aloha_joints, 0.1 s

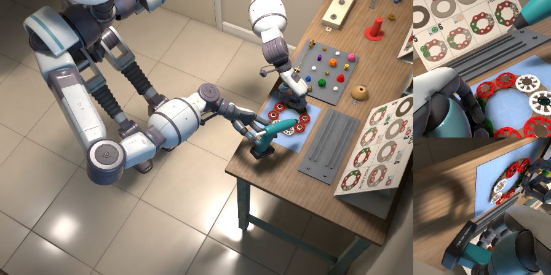R joints 114 21 -106 113 5 -70 -14, 759 118 129, 97 -22 -10, 14 85 -50, 39, tips 25 50 153, 34 96 156, 5 121 154. L joints 67 70 -50 114 43 -58 65, 703 379 14, 4 -16 -99, -97 -25 0, 4, tips 24 -39 133, 27 -72 135, 8 -55 82. Torso joints 390. Base. Camera 1204 -448 1476, -39 29 -88, 70 71 -8
[1.174, 1.227, -0.881, 1.987, 0.747, -1.013, 1.135, 0.03, 0.024, -0.039, 0.133, 0.027, -0.072, 0.135, 0.008, -0.055, 0.082, 1.985, 0.364, -1.856, 1.978, 0.086, -1.214, -0.242, 0.33, 0.025, 0.050, 0.153, 0.034, 0.096, 0.156, 0.005, 0.121, 0.154, 0.390, 0.000, 0.000, 0.000]

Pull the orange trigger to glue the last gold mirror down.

[1.174, 1.227, -0.881, 1.987, 0.746, -1.012, 1.135, 0.00, 0.024, -0.044, 0.131, 0.027, -0.068, 0.133, 0.008, -0.056, 0.080, 1.914, 0.403, -1.827, 1.981, -0.043, -1.242, -0.117, 0.20, 0.031, 0.072, 0.144, 0.031, 0.073, 0.151, 0.005, 0.121, 0.154, 0.390, 0.000, 0.000, 0.000]
